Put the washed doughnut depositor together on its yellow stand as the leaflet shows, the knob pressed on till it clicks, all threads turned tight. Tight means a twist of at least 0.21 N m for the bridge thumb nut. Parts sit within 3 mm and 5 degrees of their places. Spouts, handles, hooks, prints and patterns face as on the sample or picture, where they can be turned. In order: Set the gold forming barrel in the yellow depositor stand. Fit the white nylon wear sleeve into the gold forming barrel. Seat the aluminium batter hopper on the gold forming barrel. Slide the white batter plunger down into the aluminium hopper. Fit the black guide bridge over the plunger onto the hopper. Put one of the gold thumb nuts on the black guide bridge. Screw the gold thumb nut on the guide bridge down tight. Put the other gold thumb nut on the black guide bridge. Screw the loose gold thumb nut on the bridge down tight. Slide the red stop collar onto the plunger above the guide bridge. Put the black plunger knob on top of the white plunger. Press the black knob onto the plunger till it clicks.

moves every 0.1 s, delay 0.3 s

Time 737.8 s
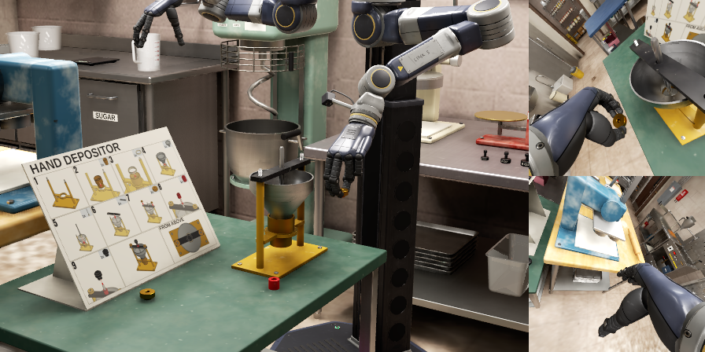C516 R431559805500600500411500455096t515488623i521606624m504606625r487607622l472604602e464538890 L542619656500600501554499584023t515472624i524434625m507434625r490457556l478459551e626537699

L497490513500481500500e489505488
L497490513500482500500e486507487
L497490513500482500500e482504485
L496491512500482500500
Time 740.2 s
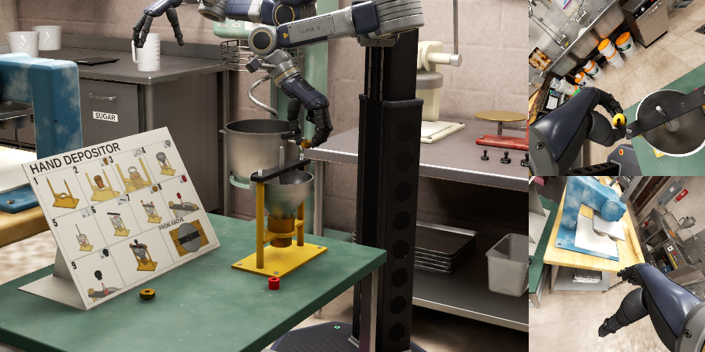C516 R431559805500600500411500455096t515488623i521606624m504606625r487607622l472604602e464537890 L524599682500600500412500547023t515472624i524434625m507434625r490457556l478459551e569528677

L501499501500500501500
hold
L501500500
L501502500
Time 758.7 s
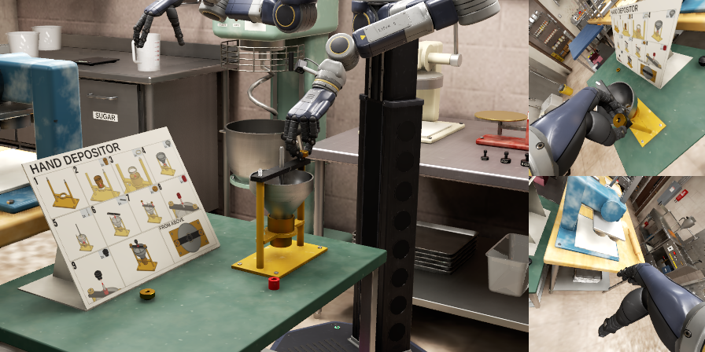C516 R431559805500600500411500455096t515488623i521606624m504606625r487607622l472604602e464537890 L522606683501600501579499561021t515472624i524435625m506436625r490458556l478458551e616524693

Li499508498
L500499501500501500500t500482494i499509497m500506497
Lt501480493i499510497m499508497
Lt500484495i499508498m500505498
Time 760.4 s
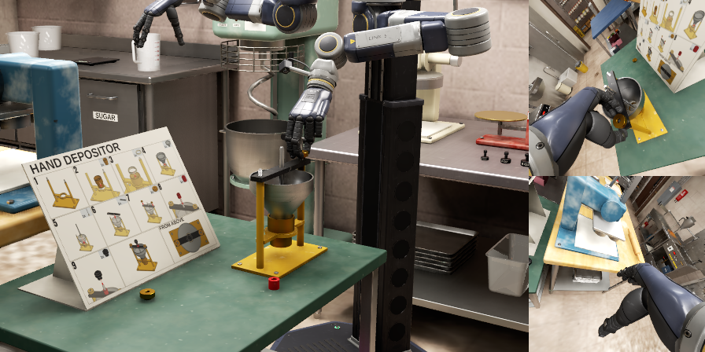C516 R431559805500600500411500455096t515488623i521606624m504606625r487607622l472604602e464537890 L522606683499600501538499593033t514477625i524430625m506430625r490458558l478459553e607542685

L502499501500449498500r500500502e444461494
L501499501500449498500t500497500i500502500m500502500r500501503l501501503e452461500
L500498501500456499500t500494499i499503500l501501502e466470503
L500498500500467500500t500498500i500502500r500500502
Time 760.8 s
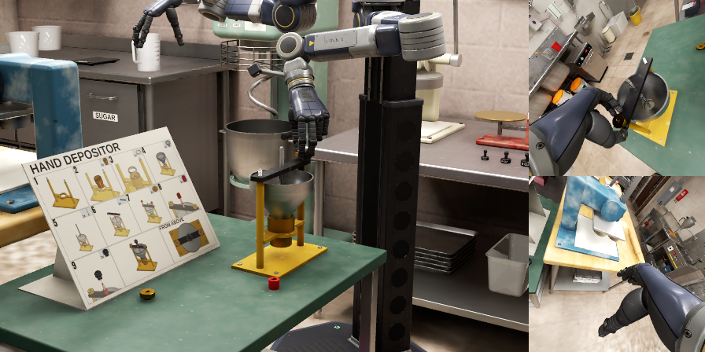C516 R431559805500600500411500455096t515488623i521606624m504606625r487607622l472604602e464537890 L522606683499600501463499593033t515477625i524430625m506429625r490459563l478460557e582540676

L501499500500482500500t500495500i500505500m500505500e491498501
L502500501500496500500i500505500
L502499501500505500500t500499500i500502500m500502500
L501500501500512500500t501492498i499503499m500502499r500500499l500499499
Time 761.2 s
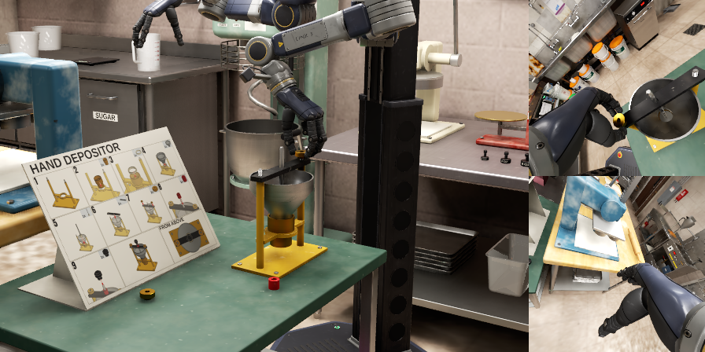C516 R430559805500600500411500455096t515488623i521606624m504606625r487607622l472604602e465537890 L522606683500600500415500552027t515473624i524432625m506431625r490460566l479461559e567529677

L501500500500525500500t501483495i499507497m500505497r500500497l500500498e508500500
L501500500500538500500t501477492i498511496m500509496l501500497e519500499
L501499500500545500500r500500497l501500497e527499500
L501499500500546500500i498512497m500509497r500500497
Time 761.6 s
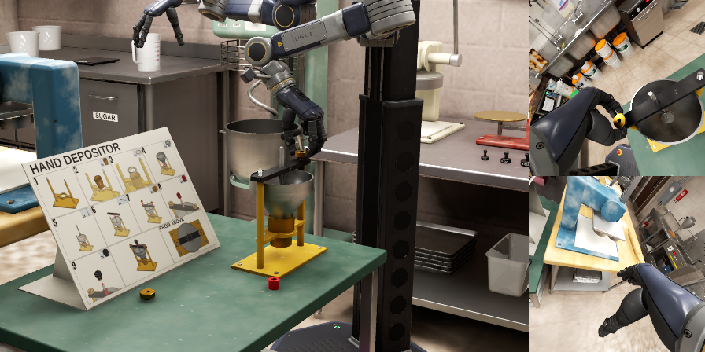C516 R431559805500600500411500455096t515488623i521606624m504606625r487607622l472604602e465537890 L522606683500600500417500555024t516473625i524434626m506434625r490460566l479461559e567528677

L501499500500546501500r500500497l501500498e540493506
L501499500500547501500r500500497l500500498
L501499500500547500500r500500497l500500498
L500499500500547500500e557500521
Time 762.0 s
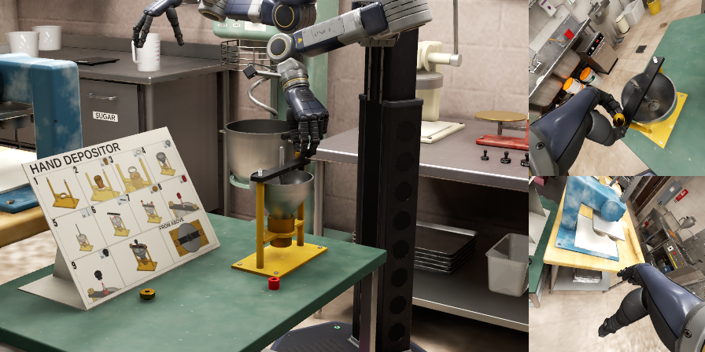C516 R431559805500600500411500455096t515488623i521606624m504606625r487607622l472604602e465537890 L522606684500600501473499596021t515471624i523434625m506435625r490460562l479461556e582526678

L500499500500545500500r500499498l500499498
L501499501500542501500e547501526
L500499501500539501500e534497523
L500499501500533501500t502478493r499499499l500499499e523497518
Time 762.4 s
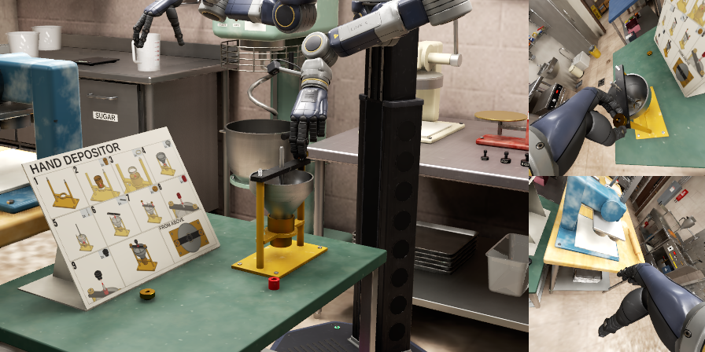C516 R431559805500600500411500455096t515488623i521606624m504606625r487607622l472604602e464537890 L522606683501600501534499594021t515471624i523435625m506435625r490460559l479461554e600524683

L500499501500530501500e516500513
L500499501500525501500e511504508
L500499500500514501500r500499499l500499499
L500499501500505500500
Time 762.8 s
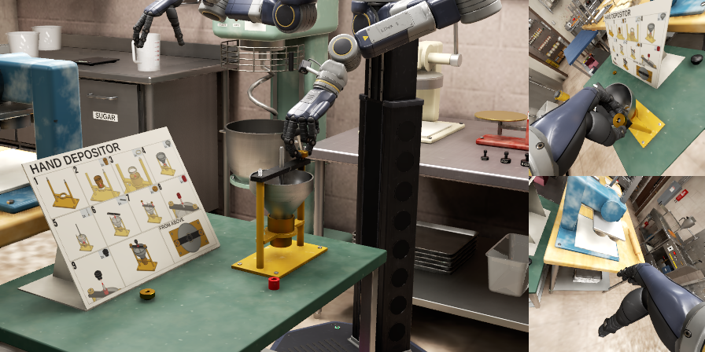C516 R431559805500600500411500455096t515488623i521606624m504606625r487607622l472604602e464537890 L522606683501600501580499560021t515471624i523434625m506435625r490459557l479460552e616523693

hold
hold
L500499501500499500500t501485496i499507498m500505498
L500499501500497500500t500496499i500502499m500501499
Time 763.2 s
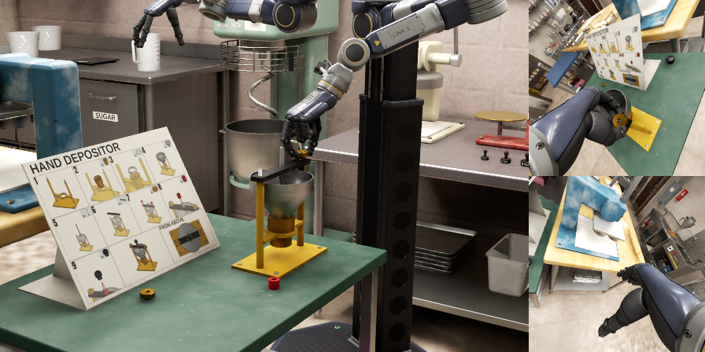C516 R431559805500600500411500455096t515488623i521606624m504606625r487607622l472604602e464537890 L522606683500600501592500540021t515471624i523435625m506435625r490458556l478458551e619524695

L500499501500493500500t500501500i500499500m500499500
L500500501500487500500t500502500i500497500m500498500e501518496
L501500502500474499500t501503500i500496500m500497500e499533491
L501500501500462500500t501503500i500496500m500496500
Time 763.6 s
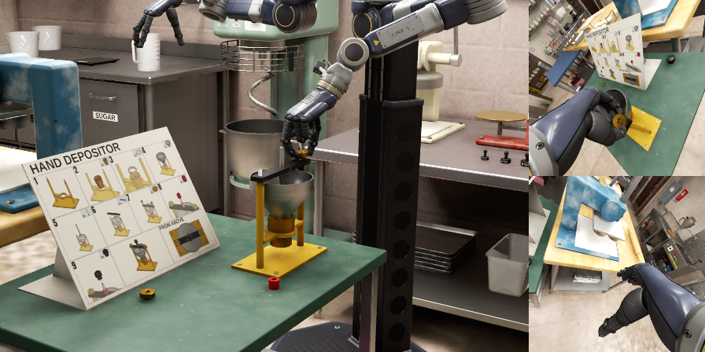C516 R431559805500600500411500455096t515488623i521606624m504606625r487607622l472604602e464537890 L522606683500600501590499543023t515473624i524434625m507434625r490458556l478458551e619525695

L500499500499454500500m500497500
L500498499499450500500t500502500m500499500r500501502l500501501e452525467
L500499500499449500500r500503503l501503503
L501500500499448499500m500499500r500501506l500501504e436516472
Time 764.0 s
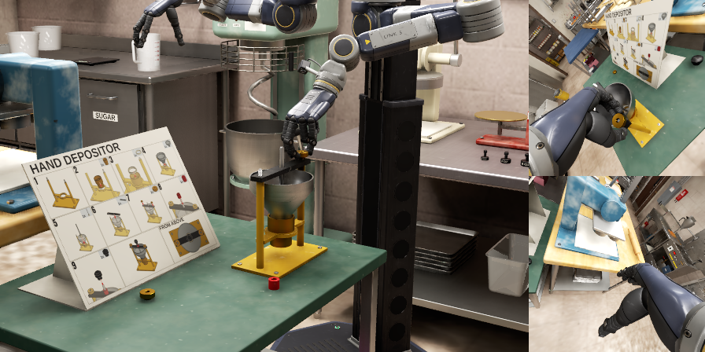C516 R431559805500600500411500455096t515488623i521606624m504606625r487607622l472604602e464537890 L522606684500600502564499577031t515476624i524430625m507431625r490458556l478458551e614540689

L502500501500448498500r500501504l500501503e434496478
L502499502500449498500r500500503l501501505e437473486
Re499503499 L501499502499449499500r500500502l501501504e442463493
L501499501499449499500t500498500i500501500m500501501r500500504l501500504e451460500
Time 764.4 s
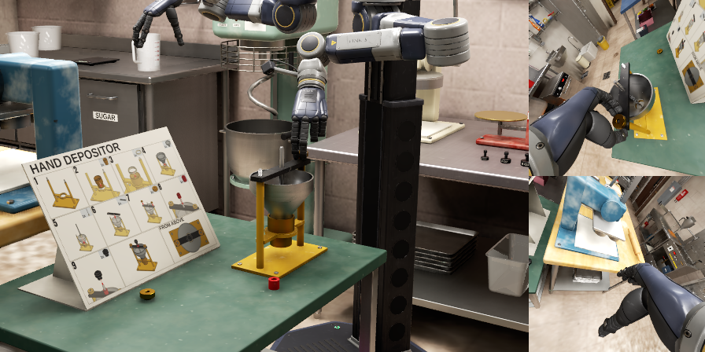C516 R431559805500600500411500455096t515488623i521606624m504606625r487607622l472604602e464537890 L522606683499600501493499600033t515477624i524429625m507429625r490460561l478460554e588544677

L501498500500456499500t500496499m500501500e464469504
L501497500500466500500t500499500e480484503
L502499501500480500500t500496500i500505500m500505500
L502500500501494500500
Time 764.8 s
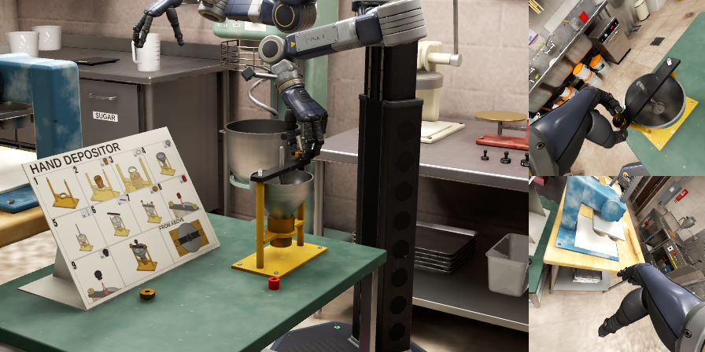C516 R431559805500600500411500455096t515488623i521606624m504606625r487607622l472604602e464538890 L522606683499600500427500568032t515476624i523430625m507429625r490460565l479461559e568529677

L501500500501504500500t500496500i500505500m500505500
L500499500500511500500i500501500m500501500
L500500501500523500500t501489497i499505498m500504498r500500498l500500498e506500500
L501500501500537500500t501481494i499509497m499508496r500500497e516500500
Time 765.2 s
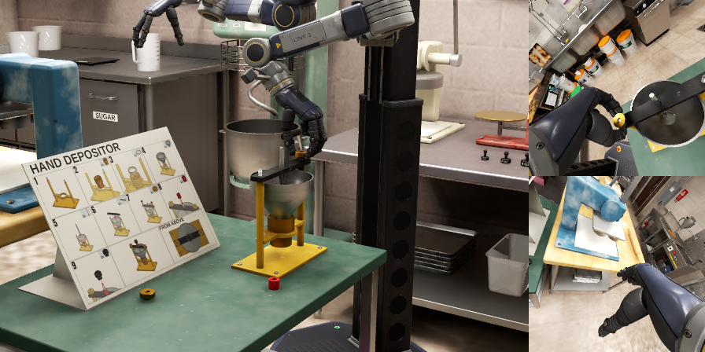C516 R431559805500600500411500455096t515488623i521606624m504606625r487607622l472604602e464538890 L522606683500600500413499549025t515473624i524433626m507433625r490460566l479461560e567529677

L502499501500545500500t501479493i499510497m499510496r500500497l501500497
L502499500500547501500t500479493i499511497m499511496r500500497e533496503
L502499500500547501500m500511496r500500497l501499497
L501499500500547500500r500500497e547500509
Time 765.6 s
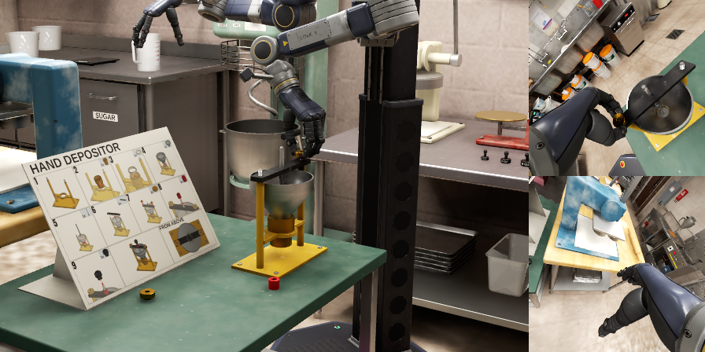C516 R431559805500600500411500455096t515488623i521606624m504606625r487607622l472604602e464538890 L522606683500600500434500575022t516471624i523435625m506434625r490460564l479461558e570528677

L501499500499547500500i498509497r500500497l500500498
L501499500499546501500r500499497l500500498
L501499500500544501500e553493525
L501499500500541500500r500499498l500499498e547497525
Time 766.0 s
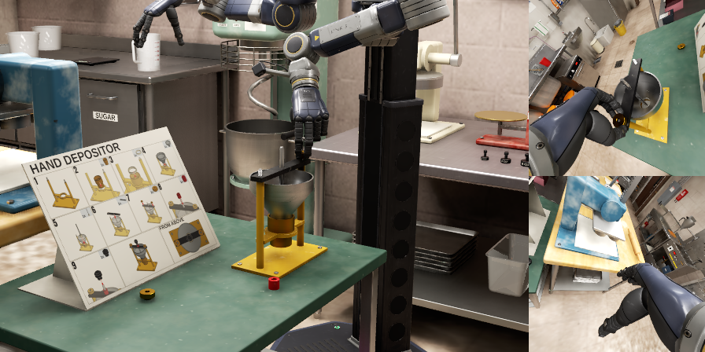C516 R431559805500600500411500455096t515488623i521606624m504606625r487607622l472604602e464538890 L522606684500600501507499600021t516471624i524436625m506435625r490460560l479460555e594526681

L501499500500538500500e536497523
L501499500500533501500e526497519
L501499500501530501500t500479493r499499499l500499499e518500514
L501499500500527501500e513503510
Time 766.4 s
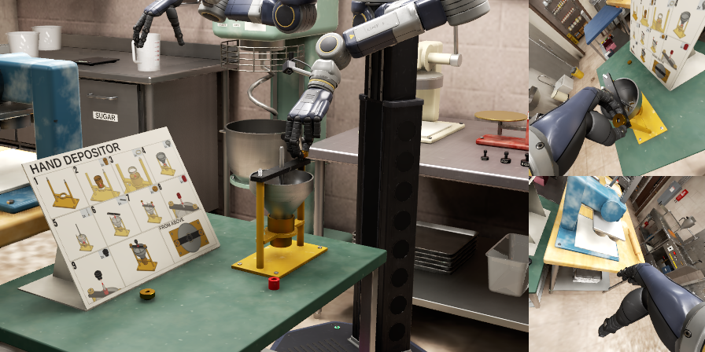C516 R431559805500600500411500455096t515488623i521606624m504606625r487607622l472604602e464538890 L522606684501600500560499580021t516471624i523436625m506435625r490459558l479460553e609524688

L500498500500516501500
L500498500500506501500t499479493r500498499
hold
Lt499481494i499508498m500509497
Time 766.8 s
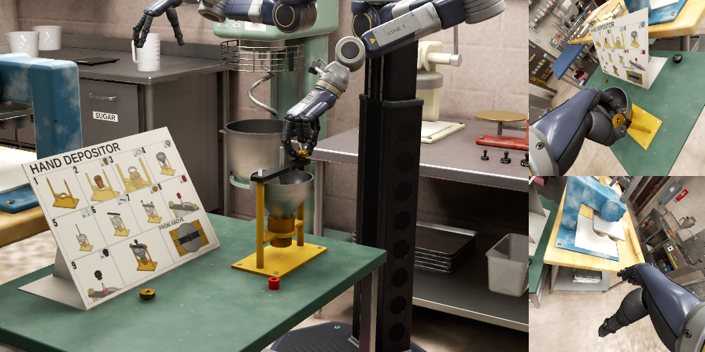C516 R431559805500600500411500455096t515488623i521606624m504606625r487607622l472604602e464538890 L522606684500600501591500542021t516471624i523436625m506435625r490458556l478458551e619524695

Lt499485495i499506498m500507497
L500499500499499500500t500495499i500502500m500503499
L500499500499497500500t500501500i500499500m500499500r500501500
L501499500500493500500t500502500i500498500m500498500
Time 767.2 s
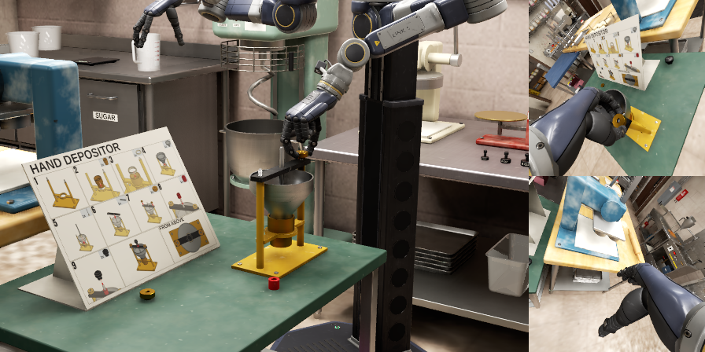C516 R431559805500600500411500455096t515488623i521606624m504606625r487607622l472604602e464538890 L522606684500600501592500540021t516471624i523436625m506435625r490457556l478458551e619523695

L501500500501487499500t500502500i500496500m500496500e501518496
L501500501500474499500t500502500i500496500m500496500
L501500501500462500500m500498500
L500499500499454500500t500502500m500499500r500501502l500501502
